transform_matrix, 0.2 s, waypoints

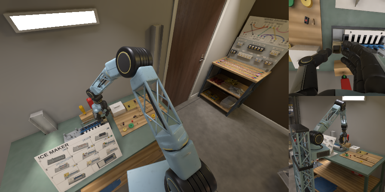R 670 394 140, 0 4 -100, -33 94 4, 31, tips 0 -28 176, 30 25 178, 0 26 178, -30 25 178. Base. Camera 20 185 928, 71 -17 -69, -24 -97 0
matrix: -0.942 -0.335 0.000 0.670 -0.334 0.942 0.038 0.394 -0.013 0.036 -0.999 0.140; gripper: 0.031; thumb: 0.000 -0.028 0.176; index: 0.030 0.025 0.178; middle: 0.000 0.026 0.178; ring: -0.030 0.025 0.178
base: 0.000 0.000 0.000

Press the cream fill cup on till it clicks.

matrix: -0.942 -0.335 0.000 0.670 -0.335 0.942 0.002 0.394 0.000 0.002 -1.000 0.140; gripper: 0.017; thumb: 0.000 -0.014 0.171; index: 0.030 0.018 0.176; middle: 0.000 0.018 0.176; ring: -0.030 0.018 0.176
